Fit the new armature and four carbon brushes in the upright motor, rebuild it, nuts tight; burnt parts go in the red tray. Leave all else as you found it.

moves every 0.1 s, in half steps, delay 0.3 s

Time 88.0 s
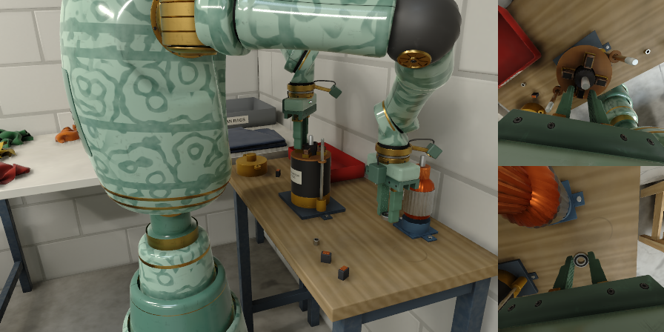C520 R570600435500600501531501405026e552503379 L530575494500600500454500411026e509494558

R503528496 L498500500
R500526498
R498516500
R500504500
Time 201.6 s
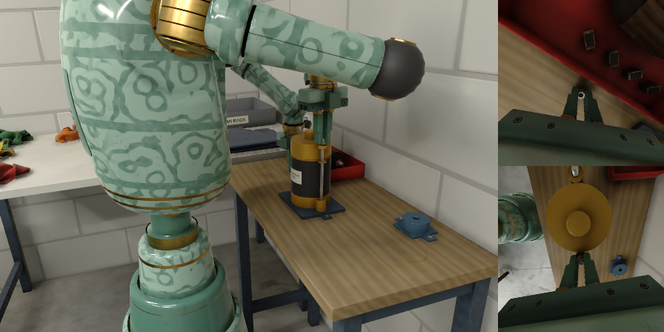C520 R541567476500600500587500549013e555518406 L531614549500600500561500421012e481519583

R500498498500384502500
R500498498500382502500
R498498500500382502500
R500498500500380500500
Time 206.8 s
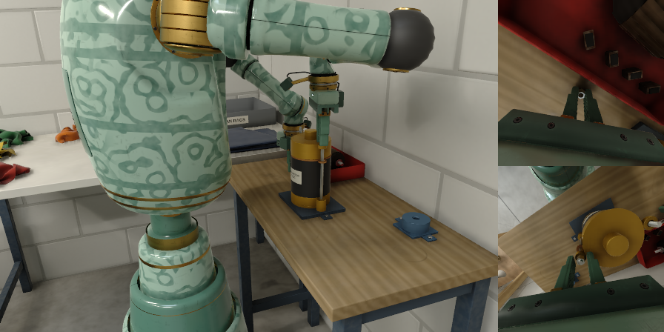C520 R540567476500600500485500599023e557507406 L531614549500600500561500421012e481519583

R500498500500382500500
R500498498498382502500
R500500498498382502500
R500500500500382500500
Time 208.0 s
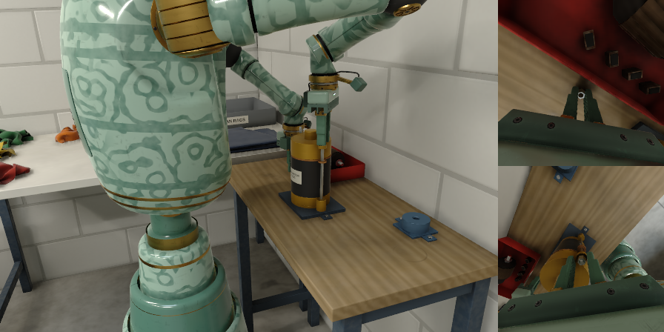C520 R541567476500600500468500405023e558486411 L531614549500600500561500421012e481519583

R498500500500536500500
R498500500500568500500
R498500500500594500500e503528492
R498500502502612498500
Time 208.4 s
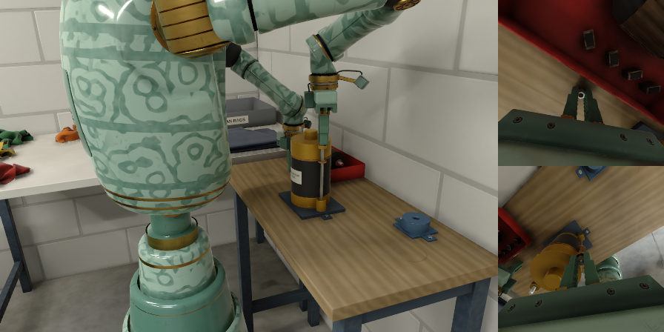C520 R541567476500600500490500400012e557484412 L531614549500600500561500421012e481519583

R498500502502618498500
R498500502502620498500
R498500504502620498500
R500500504502620498500
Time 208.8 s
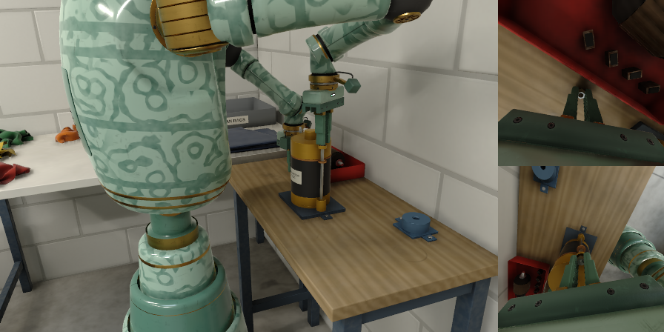C520 R540567476500600500427500432012e558489410 L531614549500600500561500421012e481519583

R500500504502620498500
R500500504502620498500
R500500504502620498500
R500502504502620496500
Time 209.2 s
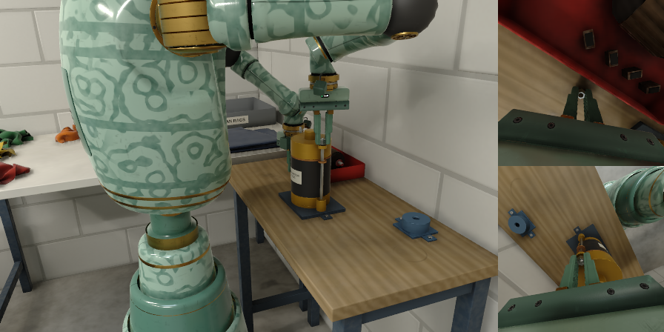C520 R540567475500600499401500514012e558495408 L531614549500600500561500421012e481519583

R502502504502620496500
R502502504502622496500
R502502504502620498500
R502502502502620498500
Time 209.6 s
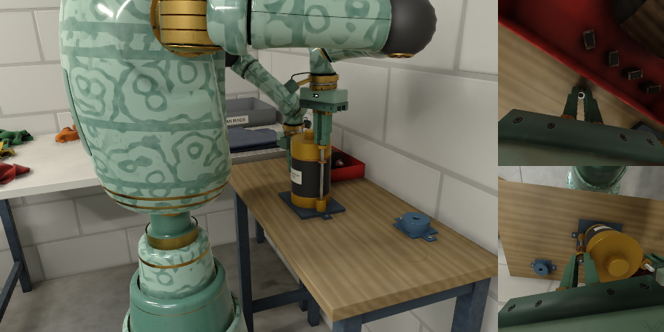C520 R540567476500600499449500586012e558502407 L531614549500600500561500421012e481519583

R502502502500620498500
R502502502500618498500
R500502500500604498500
R500502500500584498500
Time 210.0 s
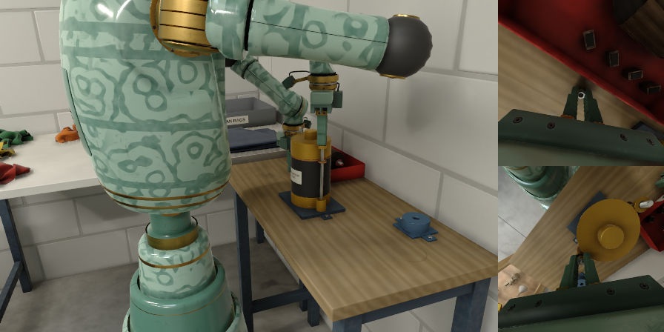C520 R540567476500600500535500594012e557509406 L531614549500600500561500421012e481519583

R500502500500548498500
R500502500500518500500
R500502500500504500500
hold
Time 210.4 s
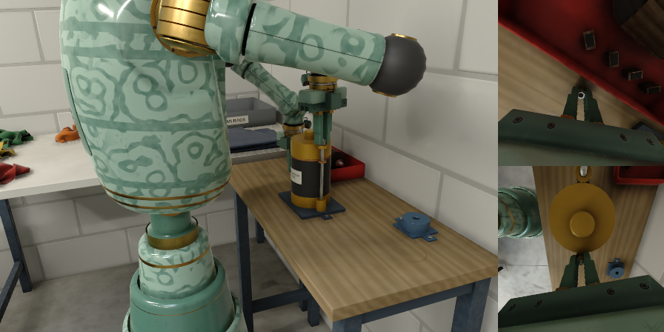C520 R540567476500600500586500550012e555516406 L531614549500600500561500421012e481519583

R500502498500494500511
R500502498500466500500
R500500500500434500500
R500498500500408502500
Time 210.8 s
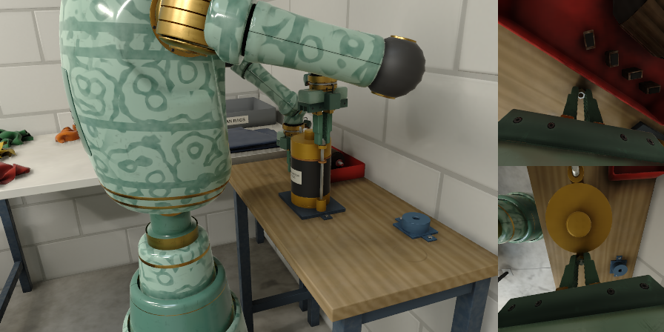C520 R540567476500600500588500548012e555517406 L531614549500600500561500421012e481519583

R500498500500390502500
R500498498500384502500
R500498498500382500500
R500498500500380500500
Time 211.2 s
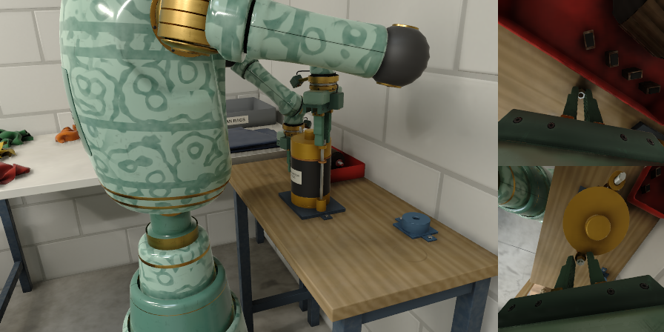C520 R541567476500600500550500587023e556513406 L531614549500600500561500421012e481519583

R500498500500382502500
R500500500500382502500
R500500498500382500500e502474504
R500498498500382500500
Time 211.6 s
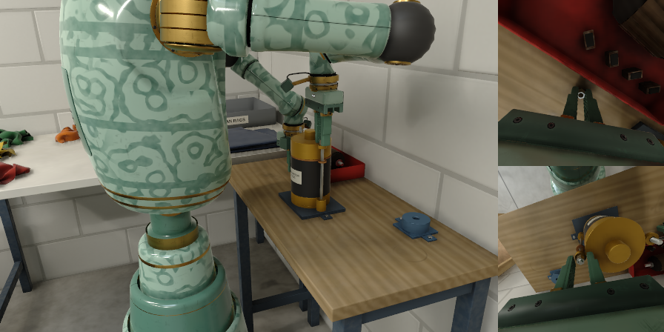C520 R540567476500600500464500593023e558504406 L531614549500600500561500421012e481519583

R500498500498380502500
R500498500498380502500
R500498500500382502500
R500498500500382502500
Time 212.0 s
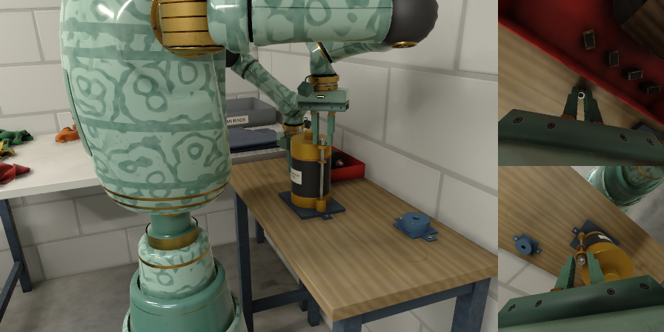C520 R541567476500600500405500530023e558498407 L531614549500600500561500421012e481519583

R500498500500382500500
R500500500500382500500
R498500498498384502500
R500498498498398502500
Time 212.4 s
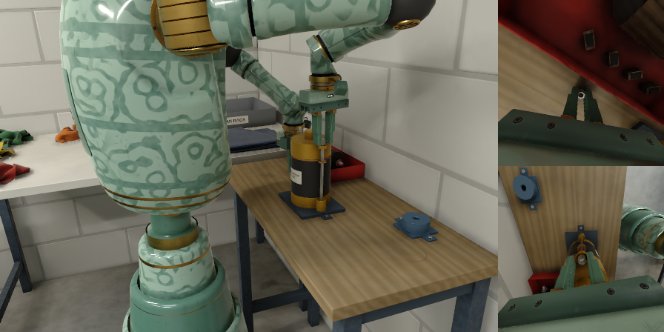C520 R541567476500600500417500444023e558491409 L531614549500600500561500421012e481519583

R500498500500418500477
R500500500500456500500
R500498500500496500500
R500498500500536500500
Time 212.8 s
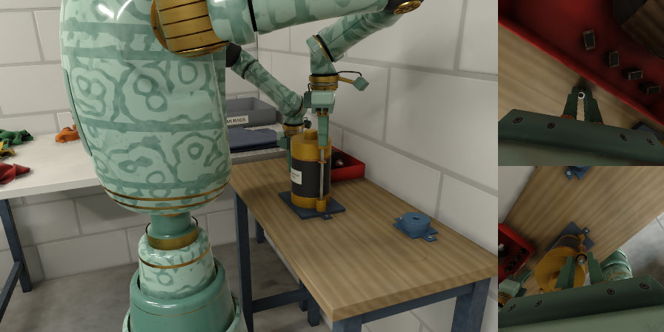C520 R541567476500600500483500401023e557485411 L531614549500600500561500421012e481519583

R500498500500568500500
R500500500500592500500
R500500502502610498500
R500500502502618498500
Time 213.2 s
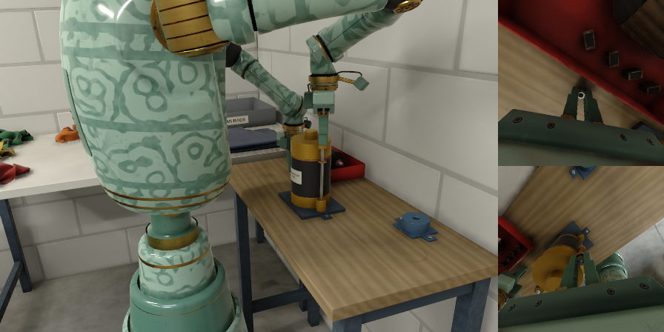C520 R540567476500600500477500403012e557485411 L531614549500600500561500421012e481519583

R500500502502618498500
R500500502502618498500
R500500504502620498500
R500500504502618498500
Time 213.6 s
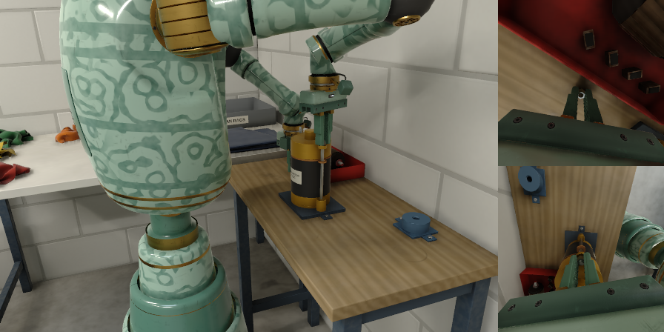C520 R540567476500600500413500450012e558490410 L531614549500600500561500421012e481519583

R500500504502618498500
R500500504502618498500
R500500504502620496500
R502500504502620496500
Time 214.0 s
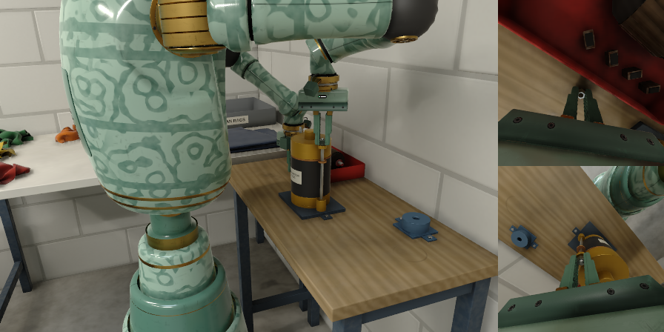C520 R540567475499600500407500536012e558496408 L531614549500600500561500421012e481519583

R502500504502618498500
R502500502500618498500e493544495
R502500502500618498500
R502500502500620498500
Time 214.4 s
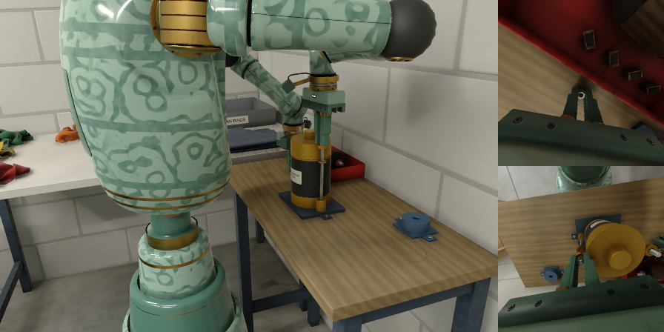C520 R540567476500600500470500595012e558503406 L531614549500600500561500421012e481519583

R500500502500616496500
R500500500500604498500
R500500500500582498500
R500500500500548500500
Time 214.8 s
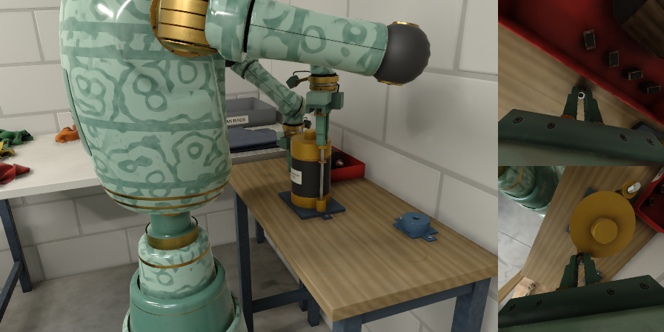C520 R540567476499600500555500584012e556512405 L531614549500600500561500421012e481519583

R500500500500516500500
hold
hold
R500500500500500500511
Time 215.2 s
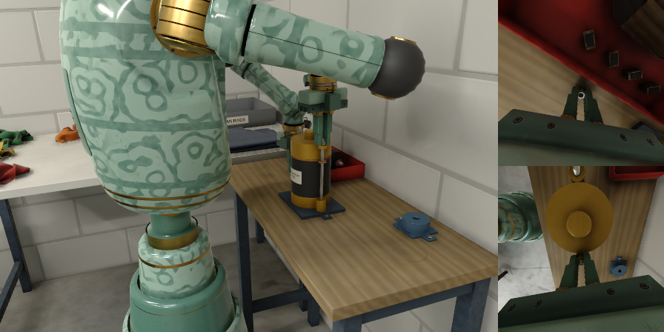C520 R541567476500600500588500547012e555517406 L531614549500600500561500421012e481519583

hold
hold
hold
R498500498500482500500
R498500498500452500500
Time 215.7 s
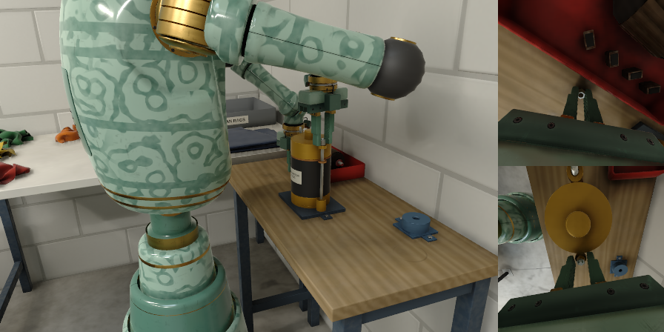C520 R541568476500600500588500547023e555517406 L531614549500600500561500421012e481519583

R500498500500424500500
R500498500500404502500
R500498498500392502500
R500500498500388500500
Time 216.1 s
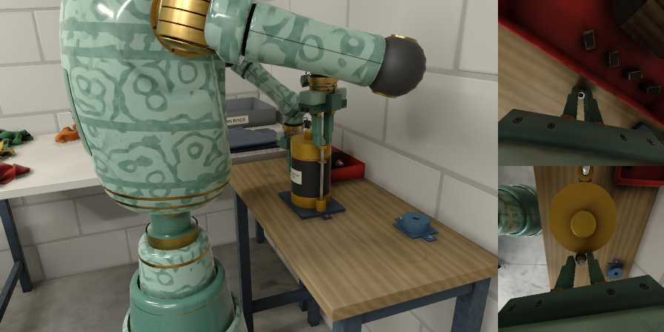C520 R541568476500600500579500561023e555516405 L531614549500600500561500421012e481519583

R500500500500388500500
R500498500500388502500
R500498500500388502500
R500498500500388500500
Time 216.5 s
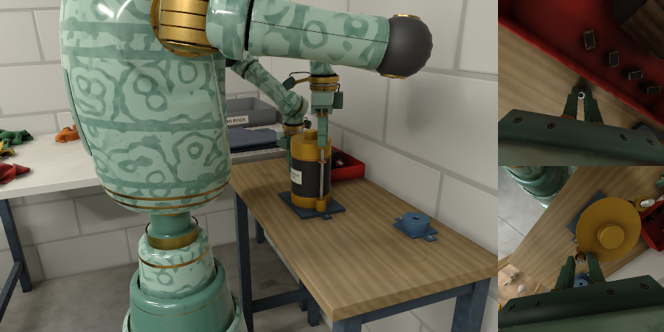C520 R541568476500600500513500599023e557508406 L531614549500600500561500421012e481519583

R500498500500388500500
R500498498498388502500
R500498498498390502500
R500500500500388500500
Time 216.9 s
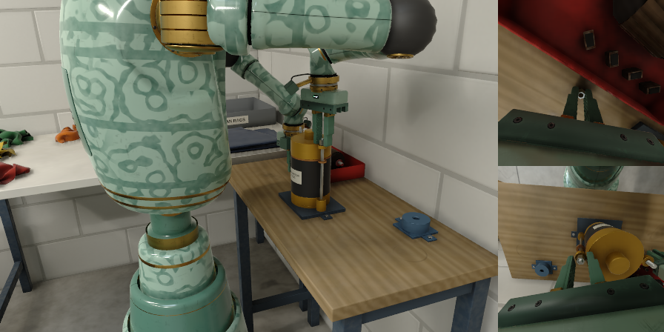C520 R541568476500600500434500575023e558501407 L531614549500600500561500421012e481519583

R500500500500388500500
R500498500500388502500
R500498500500388502500
R500498500500388502500
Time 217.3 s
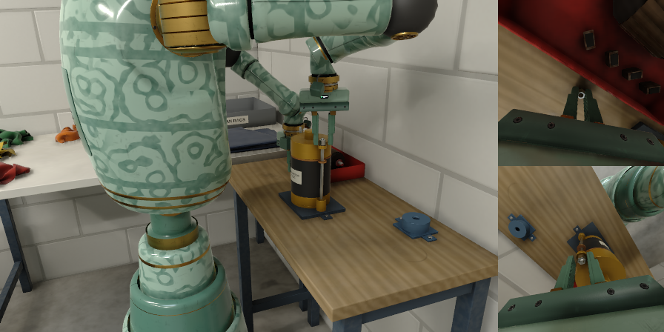C520 R541568476500600500400500501023e558494409 L531614549500600500561500421012e481519583

R498498498498388500500
R500498500498388500500
R500498500498388502500
R500500500500388502500
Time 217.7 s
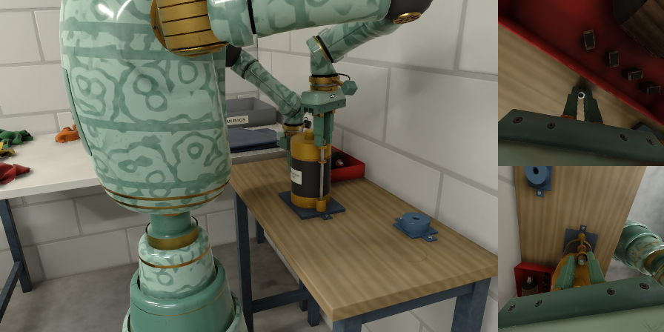C520 R541568476500600500434500425023e558488410 L531614549500600500561500421012e481519583

R500500498500388500500
R498498498498388500500
R498498500498396502500
R500500500500412502500
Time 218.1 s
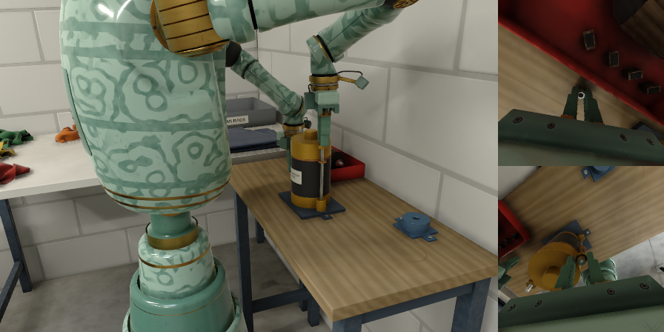C520 R541568476500600500512500401023e557483412 L531614549500600500561500421012e481519583

R500498500500440500500
R500498500500472500500
hold
hold
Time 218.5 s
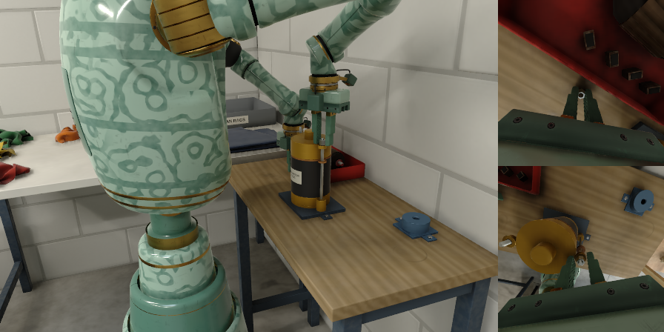C520 R540568476500600500578500437023e556479414 L531614549500600500561500421012e481519583

hold
R500500498500500500477
hold
hold
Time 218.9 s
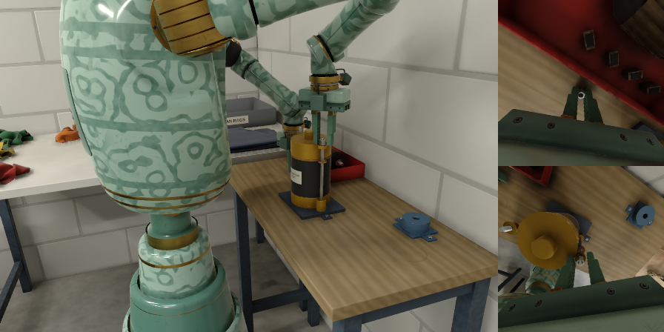C520 R541568476500600500585500447023e556478414 L531614549500600500561500421012e481519583

hold
R502500498500518498500
R502500498500548498500
R502500498500576498500
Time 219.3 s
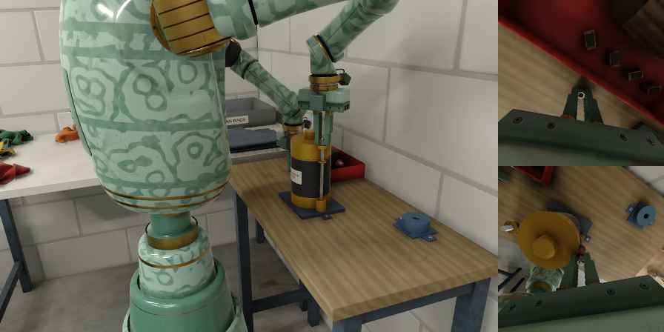C520 R540568476500600501585501448012e556478414 L531614549500600500561500421012e481519583

R500500498500598498500
R500500498500610498500
R500500498500612498500e505528491
R500500498500612498500
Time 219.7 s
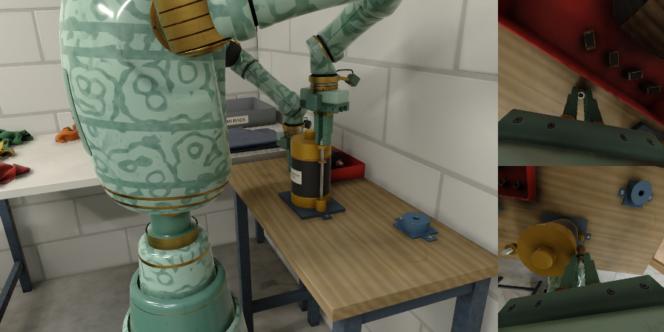C520 R540568476500600500557500418012e556480414 L531614549500600500561500421012e481519583

R498500500502612498500
R498500500502614498500
R498500502502614498500
R498500502502612500500
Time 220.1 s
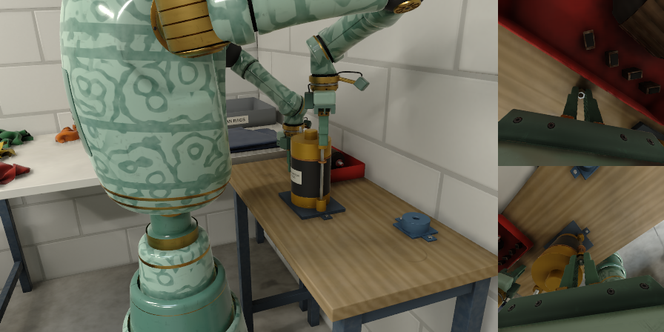C520 R541568476500600500476500403012e557485411 L531614549500600500561500421012e481519583

R498500502502612498500
R500500504502612498500
R500500504502612498500
R500500504502612498500
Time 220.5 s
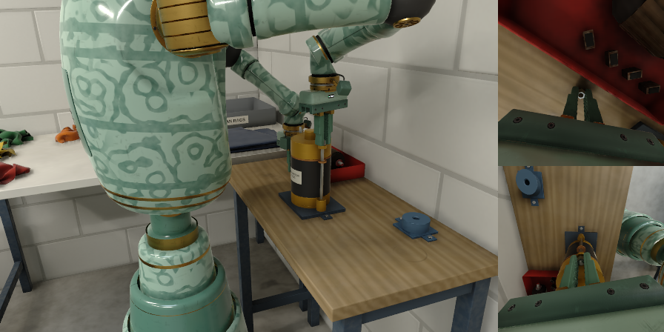C520 R540568475500600500411500455012e558490409 L531614549500600500561500421012e481519583

R500502504502612498500
R500502504502612498500
R502502504502612496500
R502502504502612496500
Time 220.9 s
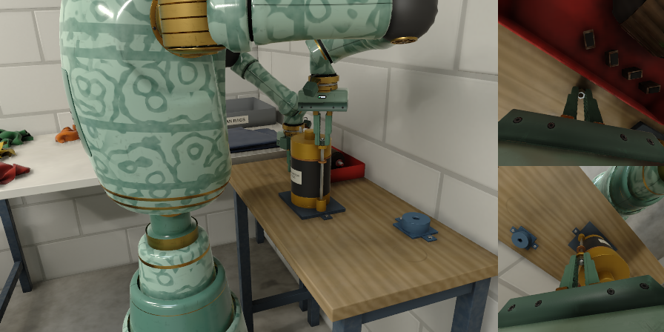C520 R540568475499600499407500537012e558496408 L531614549500600500561500421012e481519583

R502502504502614496500
R502502504502614498500
R502502502502612498500
R502502502500612498500
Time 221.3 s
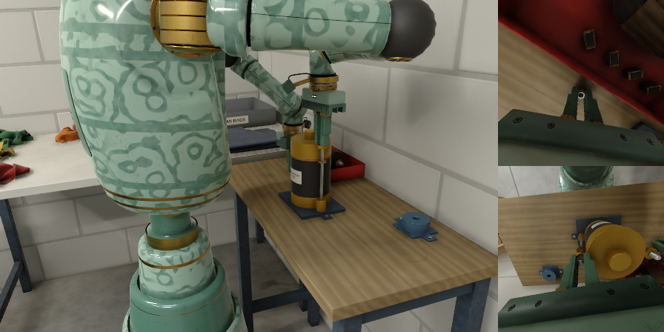C520 R540568476500600500466500594012e558503407 L531614549500600500561500421012e481519583

R502502502500614498500
R502502500500606498500
R500502500500592498500
R498502500500564500500
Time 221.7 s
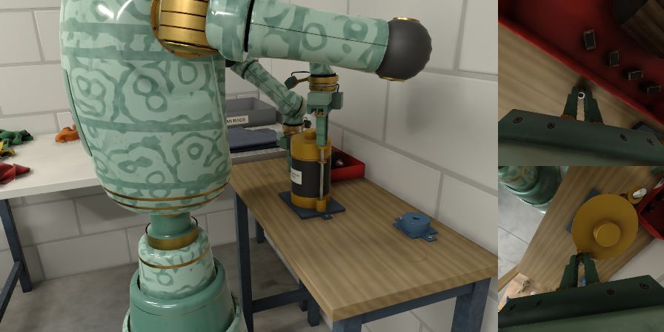C520 R540568476500600500547500588012e557510406 L531614549500600500561500421012e481519583

R498502502500530500500
hold
hold
R498502500500500500510
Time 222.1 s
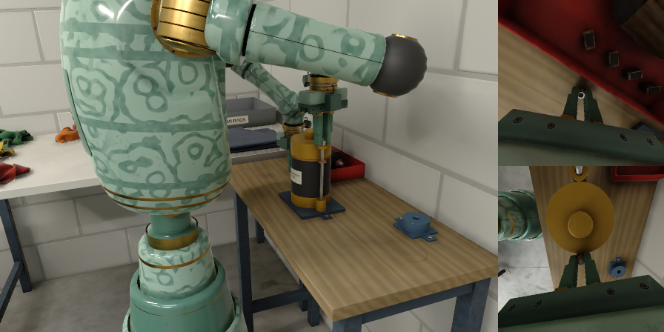C520 R541568476500600500588500548014e555516405 L531614549500600500561500421012e481519583

R498502500500498500509
hold
hold
hold
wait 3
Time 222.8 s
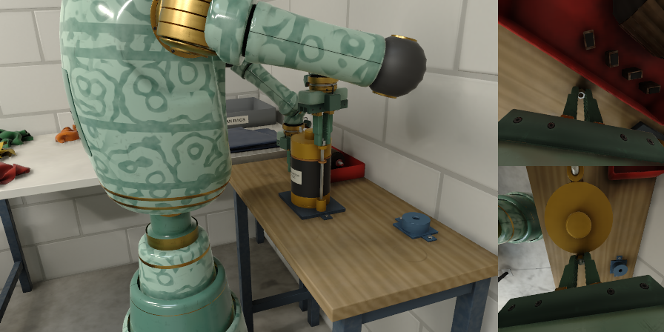C520 R541568476500600500588500547014e555517405 L531614549500600500561500421012e481519583

R498496500 L500494500
R498482500 L500476496
R500468498 L499456490
R501464488500492500500 L499434474
